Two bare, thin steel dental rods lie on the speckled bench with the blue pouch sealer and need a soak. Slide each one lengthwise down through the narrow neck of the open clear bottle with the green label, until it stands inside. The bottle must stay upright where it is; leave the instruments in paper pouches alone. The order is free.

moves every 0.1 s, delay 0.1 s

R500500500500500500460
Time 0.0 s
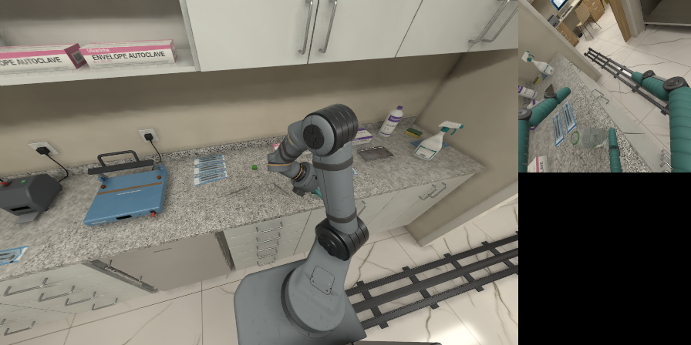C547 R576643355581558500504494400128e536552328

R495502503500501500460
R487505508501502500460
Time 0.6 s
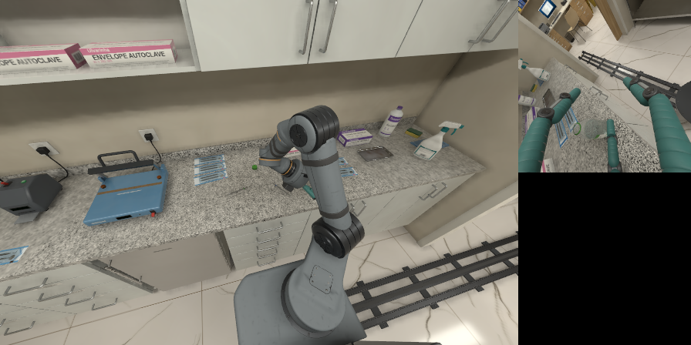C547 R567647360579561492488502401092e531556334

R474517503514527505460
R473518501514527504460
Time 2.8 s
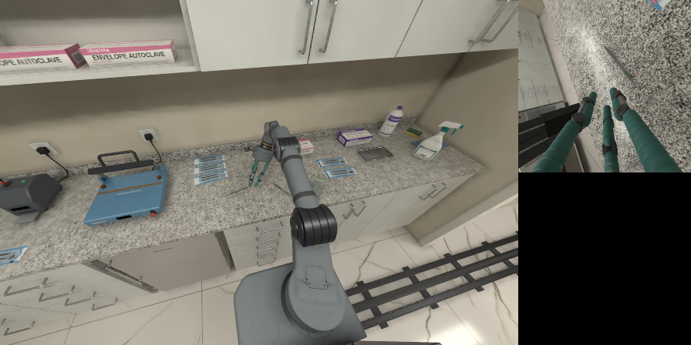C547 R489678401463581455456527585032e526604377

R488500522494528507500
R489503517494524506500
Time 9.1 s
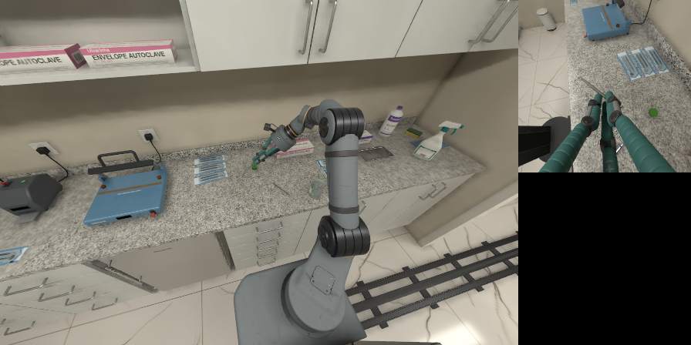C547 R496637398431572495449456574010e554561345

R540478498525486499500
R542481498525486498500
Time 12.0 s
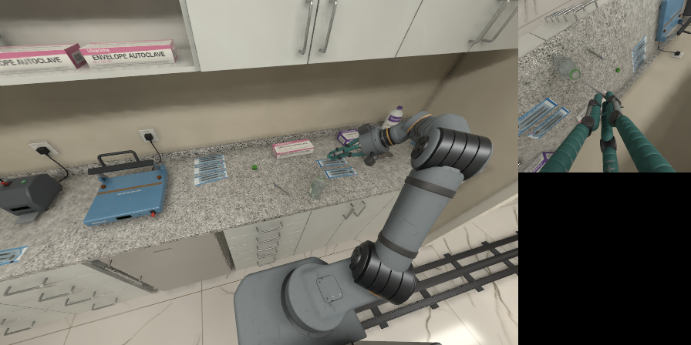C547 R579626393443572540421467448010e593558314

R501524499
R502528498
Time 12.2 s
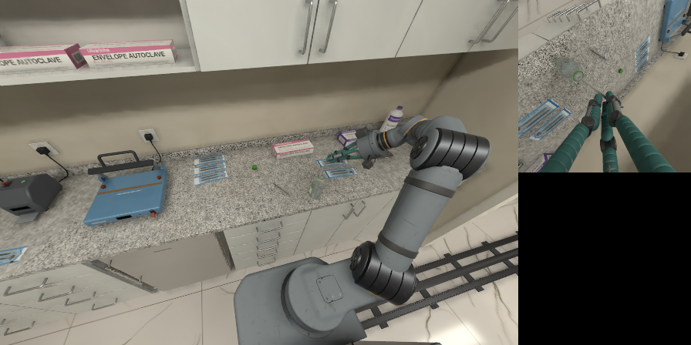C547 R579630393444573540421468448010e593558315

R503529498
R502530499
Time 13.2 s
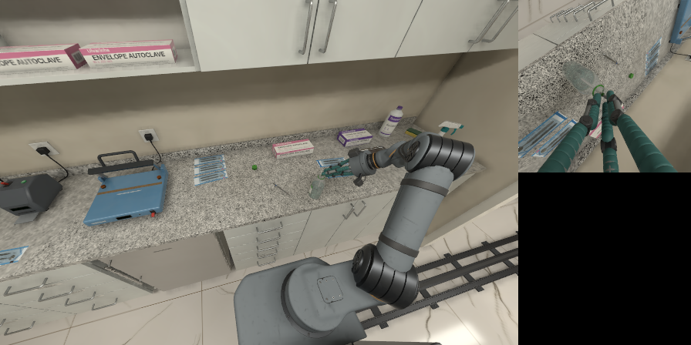C547 R581652393444573540421468448018e598565320

hold
hold
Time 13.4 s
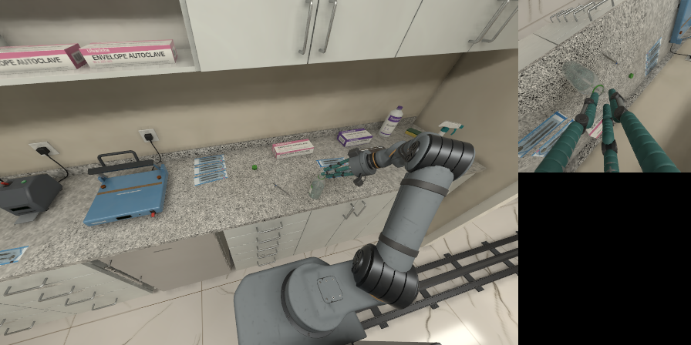C547 R581651393444573540421468448024e598565320

hold
hold
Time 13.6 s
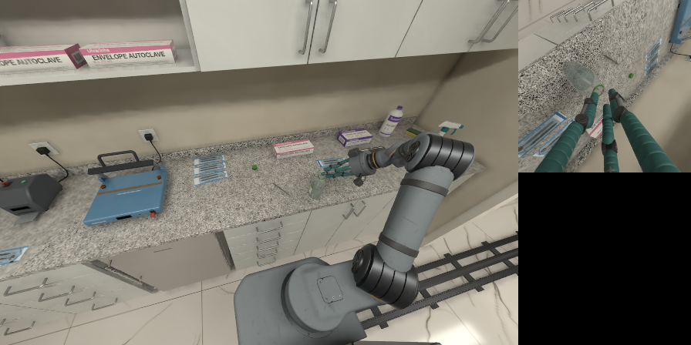C547 R581651393444573540421468448024e598565320

R493494498500500500507
R484488496500501501500
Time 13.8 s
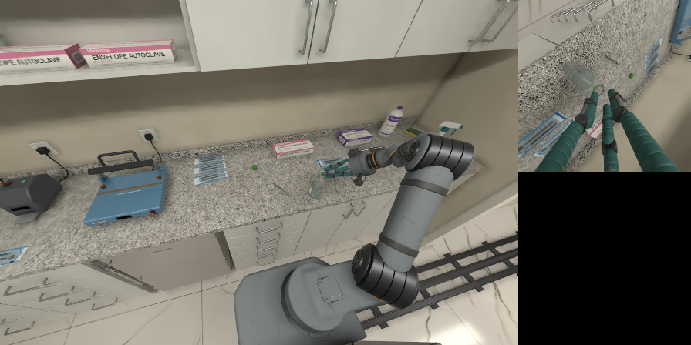C547 R580651392444573540421468448025e598565320

R473482495499503505500
R465480493497506509500
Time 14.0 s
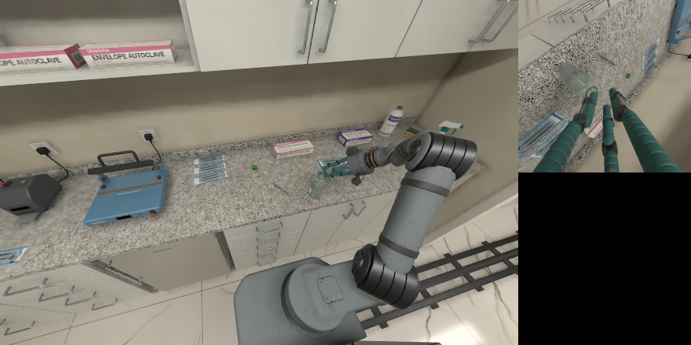C547 R576648391443572541421467449031e596563319

R459485493494510514500
R456494493492513518500
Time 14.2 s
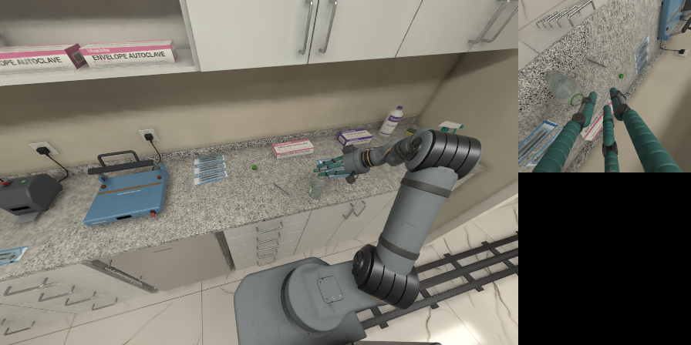C547 R568644390440568542421459454032e592560316

R458505494491514519500
R463515495490515518500
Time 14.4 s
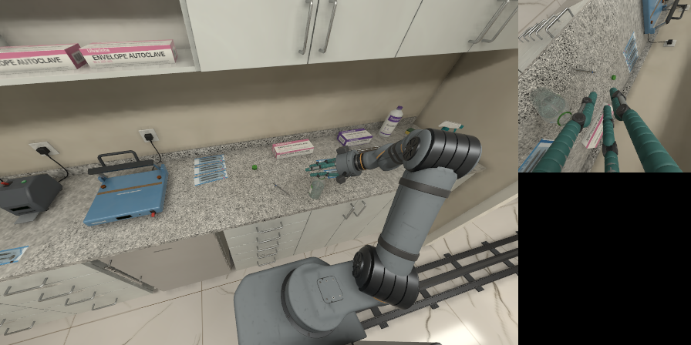C547 R558643389436562544424445466032e590558315

R469525497489516517500e496514513
R473533499488516515500e496521519
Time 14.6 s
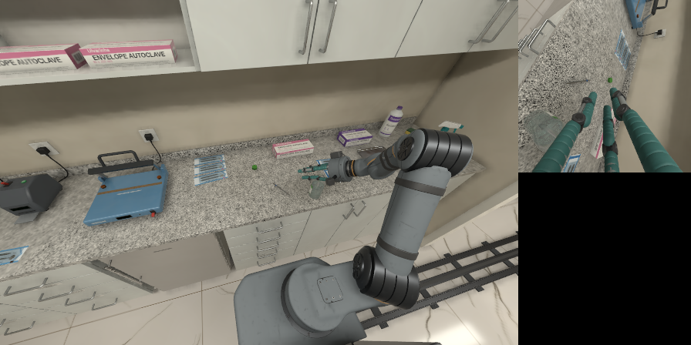C547 R550647388433557547428433479032e588559317

R478539501488515514500
R483544503487516512500
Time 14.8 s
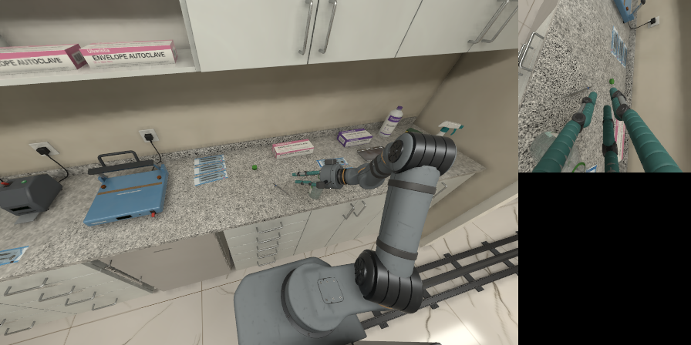C547 R544655388433554550435424494032e587563321

R488548506486517511500
R492549508486516510500
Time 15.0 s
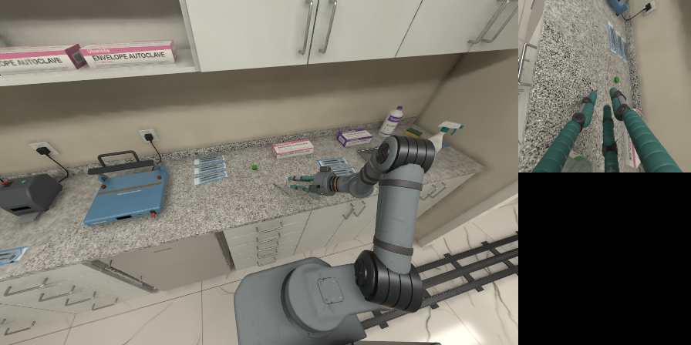C547 R541665388434553553442419510032e586569327

R496545509487515508500
R501539510488513505500
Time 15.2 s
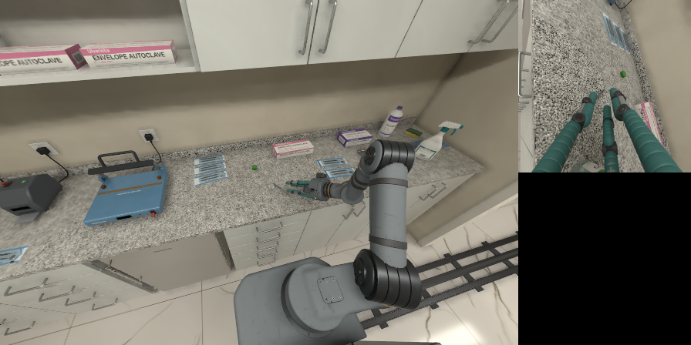C547 R540676390436554555451417525032e585577334

R502530508492508503500
R503522507496505501500
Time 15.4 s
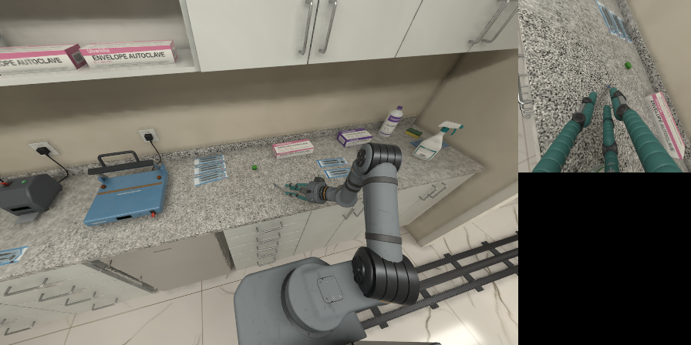C547 R540682392438556556456417534032e584583339

R504515505
R503510503
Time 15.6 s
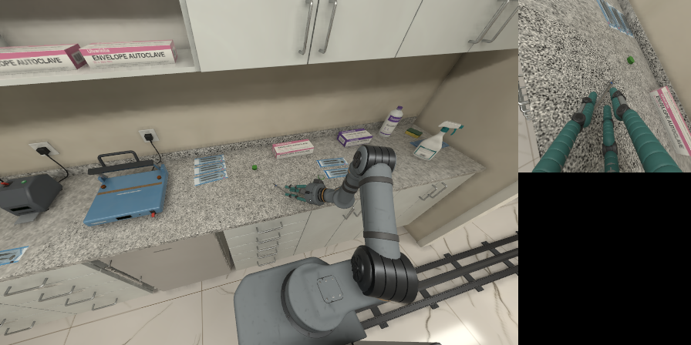C547 R540688394440557556458418539032e584588342

R501505502500500500500
R500503502
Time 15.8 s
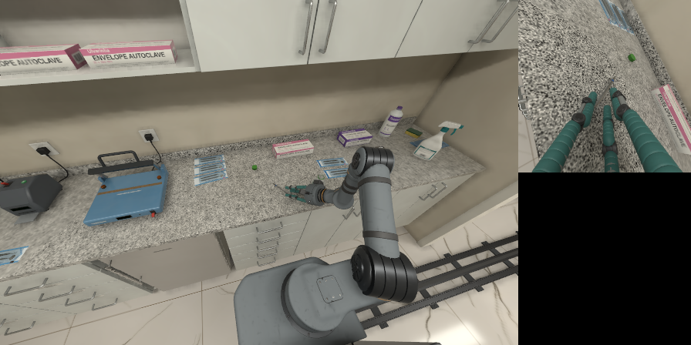C547 R541690394440557556458418539032e584590343

hold
hold
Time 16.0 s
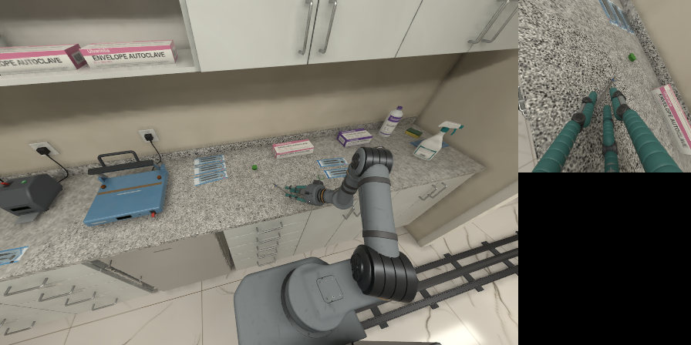C547 R541691395440557556458418539032e584591343

hold
hold
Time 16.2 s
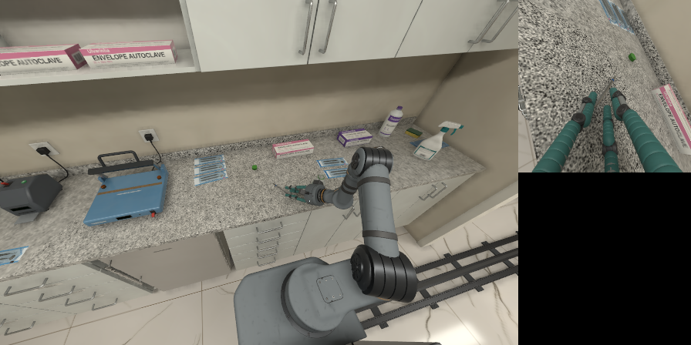C547 R541691395440557556458418539032e584591343

hold
R501502501500501500500
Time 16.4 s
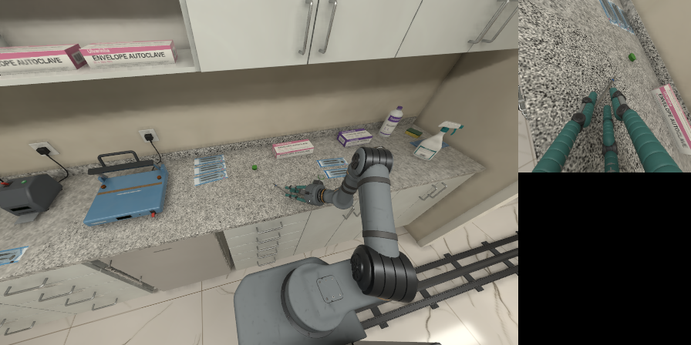C547 R541691395440557556458418539032e584591343

R501505502501502500500
R499506503
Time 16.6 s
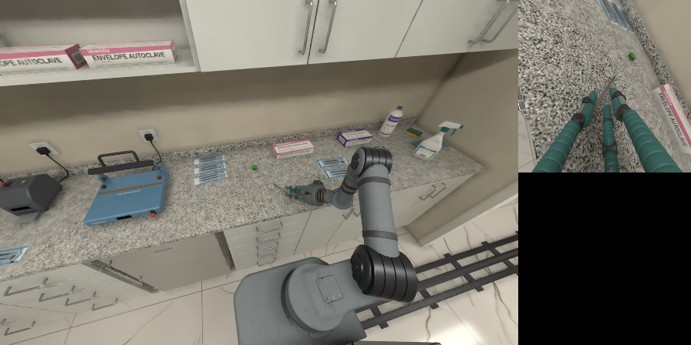C547 R541691395440557557459418539032e584591343

R498506503
R498505502
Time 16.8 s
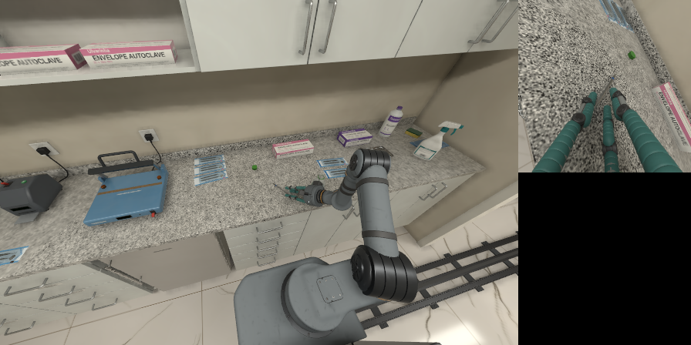C547 R541692396441556558459417539032e584592344

R499504501500500500476
R499504500
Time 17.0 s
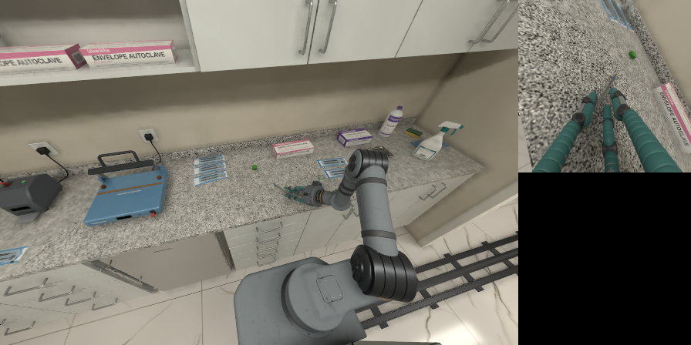C547 R541693396441556558459417539032e583594345

R499505500
R499504500
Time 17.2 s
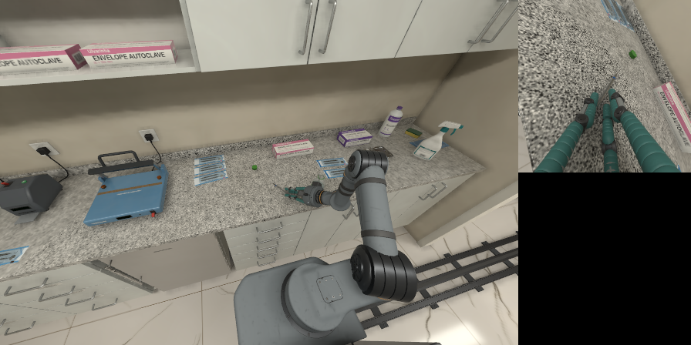C547 R541694396441556558459417539021e583594345

hold
hold
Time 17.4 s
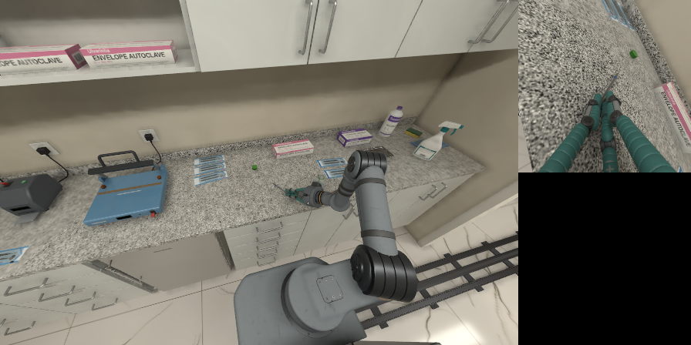C547 R541695396441556558459417539011e583595345

hold
hold
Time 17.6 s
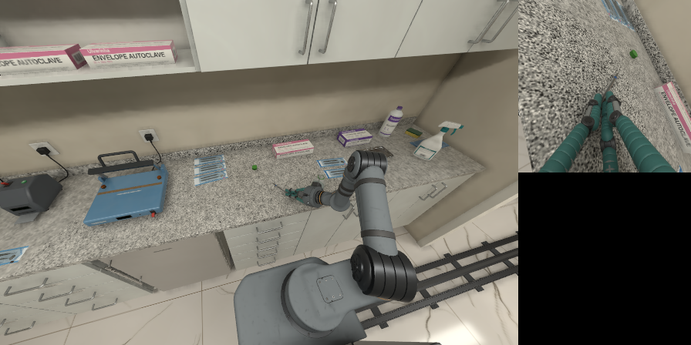C547 R541695396441556558459417539010e583595345

R500501500500500500504
hold
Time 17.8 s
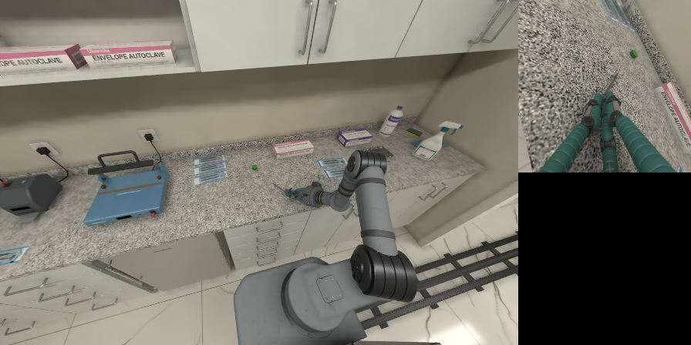C547 R541695396441556558459417539010e583595345

R500500500
R500493500
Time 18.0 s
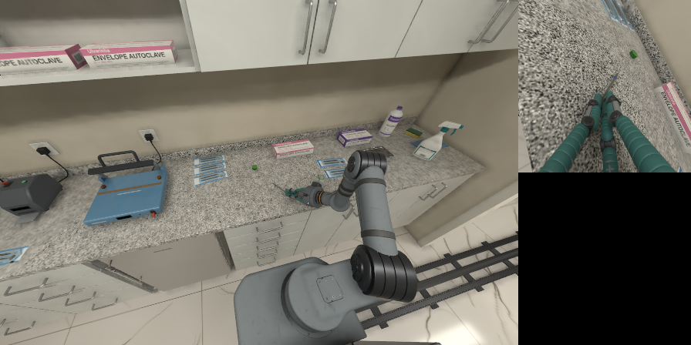C547 R541695396441556558459417539010e583595345

R500483501
R500470500498501500500
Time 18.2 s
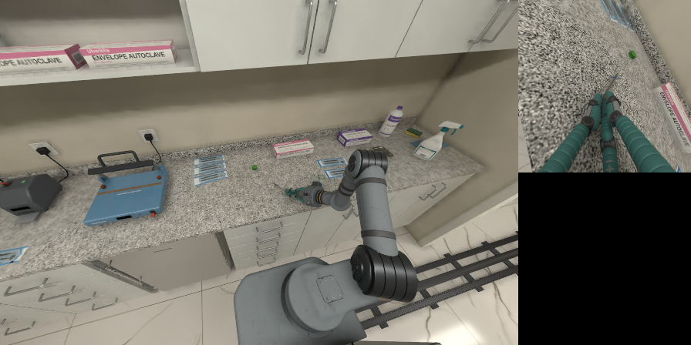C547 R541693396441556558459417539010e583594345

R500460500497502502500
R500457500493505505500
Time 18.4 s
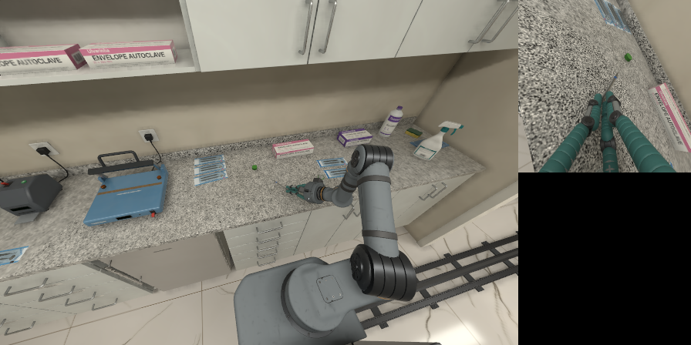C547 R540685396442557558460418541010e583588343

R501459500489509509500
R501465500486511511500
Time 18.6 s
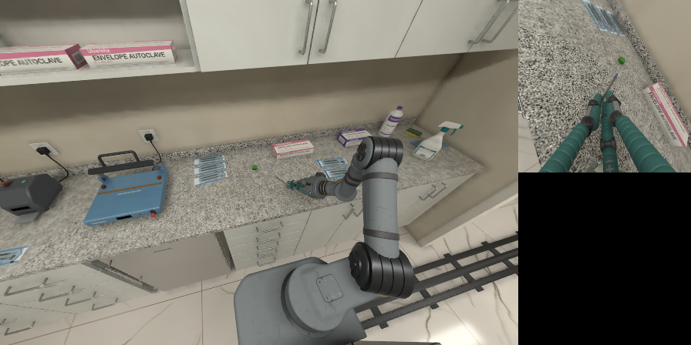C547 R541676396442558557466419548010e582578339

R501470501485512512500
R501474501485513511500
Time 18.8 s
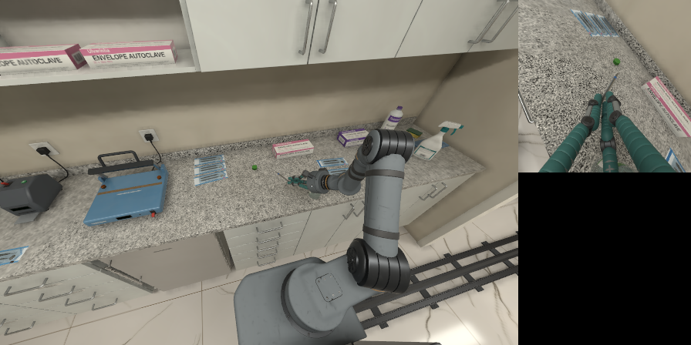C547 R541668396442559556477423559010e581571336

R501477500485513511500
R501478500485512511500
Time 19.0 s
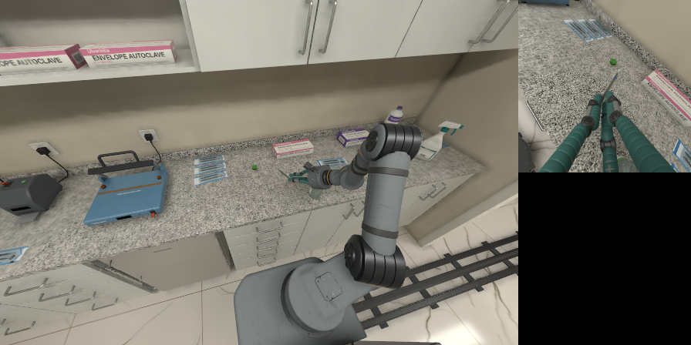C547 R541664396442561555487427567010e580565333

R502479500485512510500
R503479501486513510500
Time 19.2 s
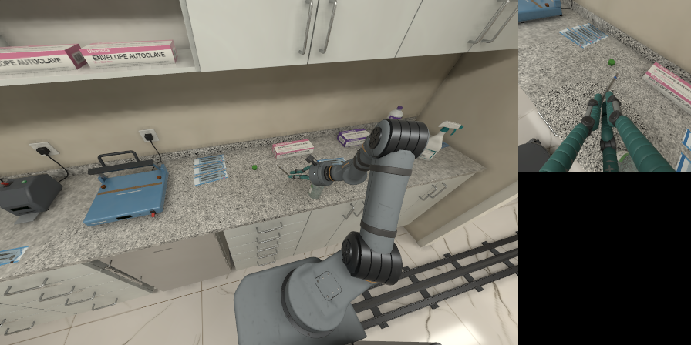C547 R542658396442563553502437577010e579561331

R502480500486513509500
R503481500486513509500
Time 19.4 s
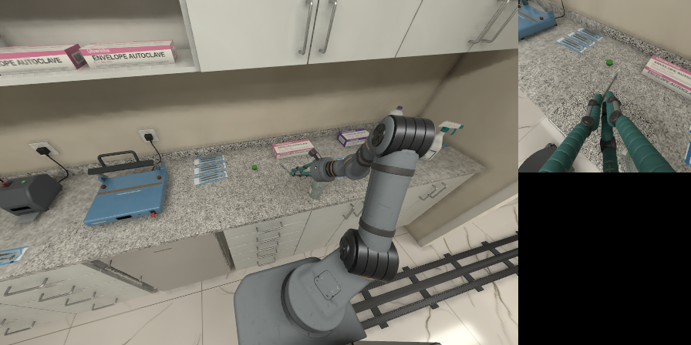C547 R542654396443564551514446583010e578557328

R503482500486513509500
R503482500487513509500
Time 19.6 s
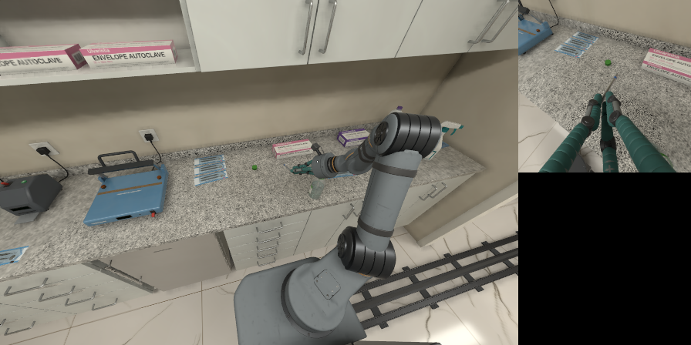C547 R543649396444566550525456586010e577554325

R504482500486513509500
R505482500486514509500
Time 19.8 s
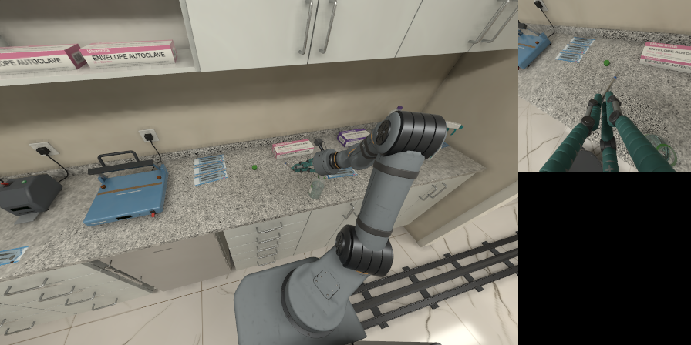C547 R544645396444567549536467587010e575552322

R505483500486514509500
R505483500485515510500
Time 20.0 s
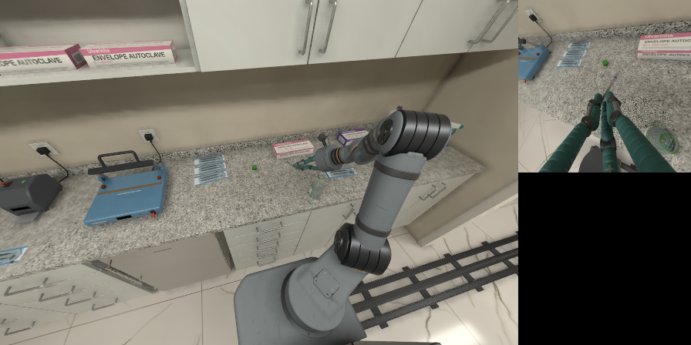C547 R545642395445568548547479586010e574551320

R506483499485516510500
R508483500485516509500
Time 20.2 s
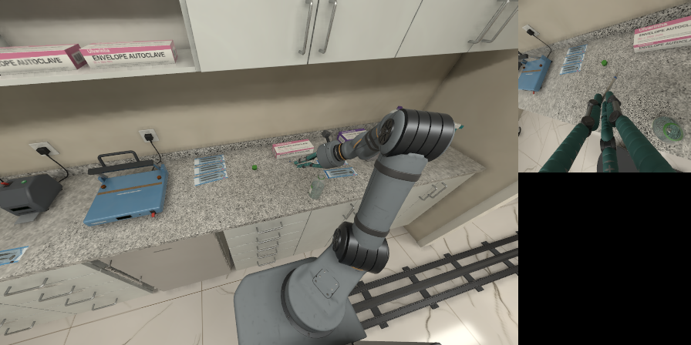C547 R546638395445570546558492581010e573549318

R508483499484517509500
R509484499483518510500
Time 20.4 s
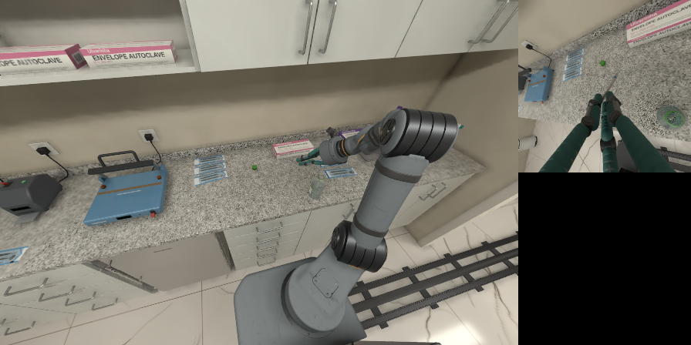C547 R548634395446571545567505574010e572548317

R510485500483519510500
R512485500483520510500
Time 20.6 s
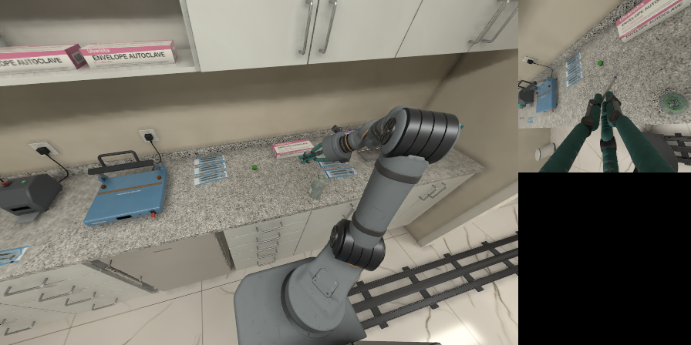C547 R550630395446573543576520562010e572548316

R513486499482520510500
R514487499482521510500
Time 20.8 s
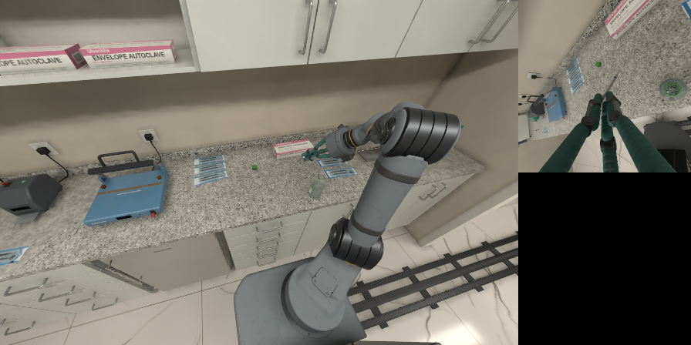C547 R553627395447574541582533546010e571547315

R516489499482522509500
R517491499482522509500e505503502
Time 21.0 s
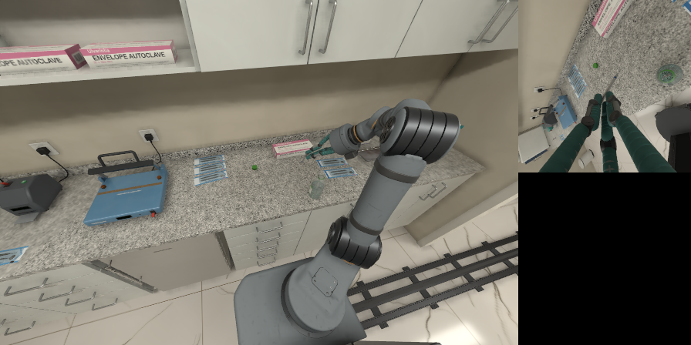C547 R556624394448576539586544528010e571547315

R519492499482522509500
R522493499482523509500
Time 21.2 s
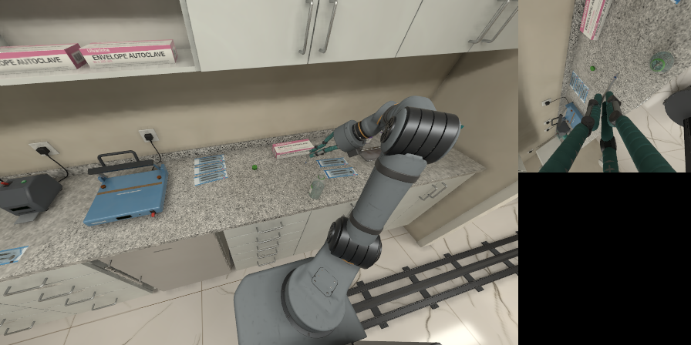C547 R560622394450578537585552507010e572547316

R523495499482524509500
R525498499484522508500
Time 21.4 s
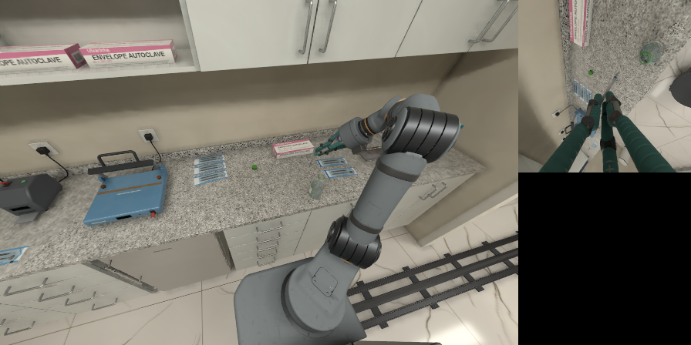C547 R565621394450579535581557484010e574548317

R529500498487519506500
R528502498491513504500
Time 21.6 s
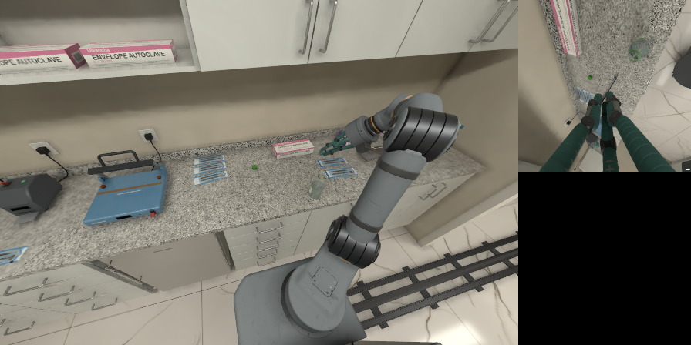C547 R571620393451581533573559465010e576549319

R523502498495507502500
R515502499
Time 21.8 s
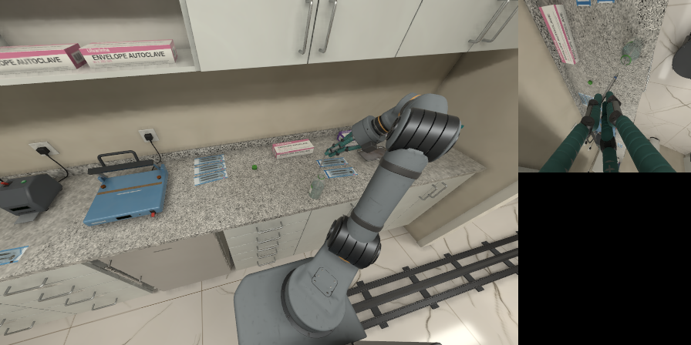C547 R575621393452581533569558457010e579551321

R507502500
R502501500500500500500
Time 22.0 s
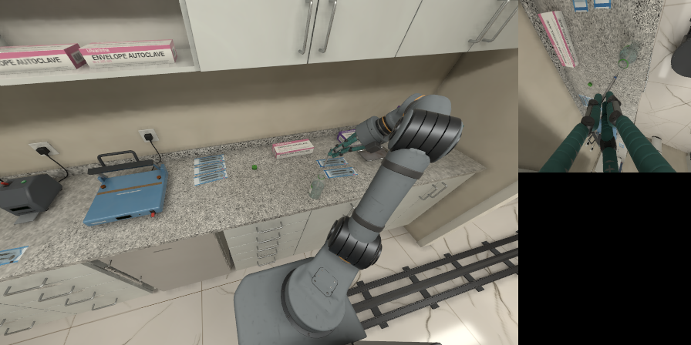C547 R579621393452582532568558454010e581552321

R501500500
hold
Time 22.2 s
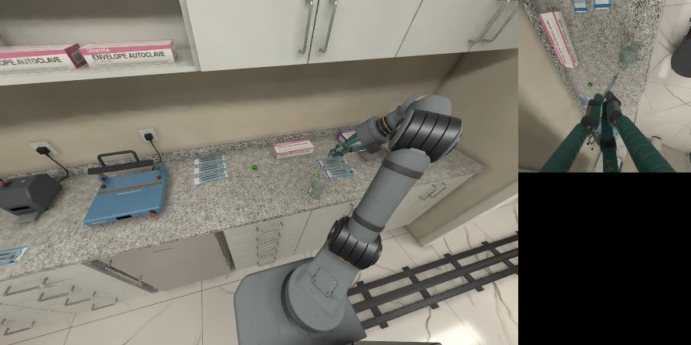C547 R580621393452582532568558454010e582552322

hold
hold
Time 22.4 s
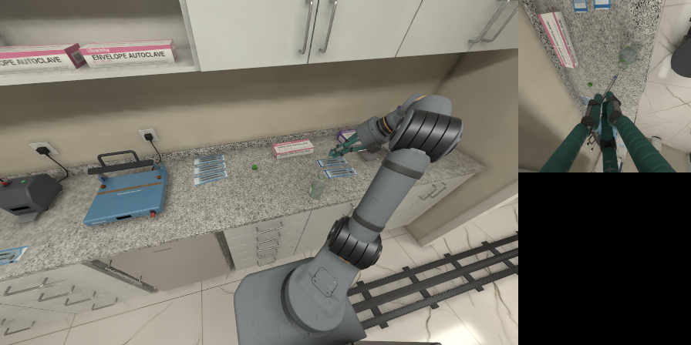C547 R580621393452582532568558454010e582552322

hold
hold
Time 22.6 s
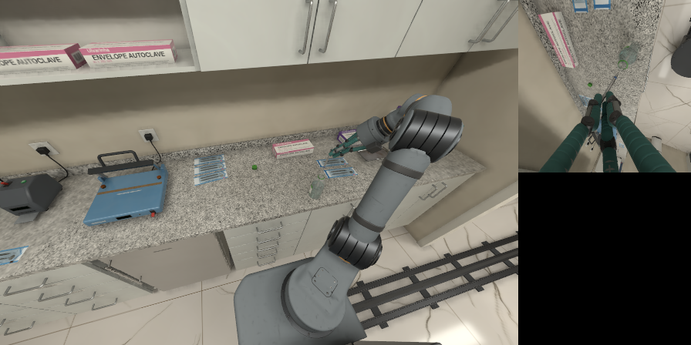C547 R580621393452582532568558454010e582552322

hold
R501505500500500499500
